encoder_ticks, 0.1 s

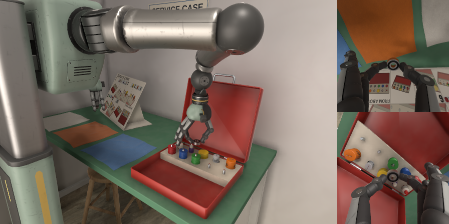R joints 103 82 -118 129 -77 -8 1, 347 -390 130, 0 0 -100, -70 72 0, 26, tips 0 -22 145, 23 77 145, 0 21 146, -23 78 145. L joints 100 61 -116 138 -75 -10 52, 341 268 139, 0 0 -100, 39 92 0, 26, tips 0 24 145, 23 -87 141, 0 -20 146, -23 -87 141. Torso joints 773. Base. Camera -305 -751 481, 75 58 -31, 62 -79 2
3218,2984,701,3514,1178,1952,2061,26,0,-22,145,23,77,145,0,21,146,-23,78,145,3182,2745,731,3622,1195,1935,2637,26,0,24,145,23,-87,141,0,-20,146,-23,-87,141,773,0,0,2048

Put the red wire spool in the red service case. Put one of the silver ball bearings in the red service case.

3221,3049,712,3467,1161,1957,1955,12,0,-16,142,23,77,146,0,10,143,-23,78,145,3184,2668,733,3630,1206,1941,2753,11,0,15,142,23,-88,141,0,-9,143,-23,-88,141,772,0,0,2048
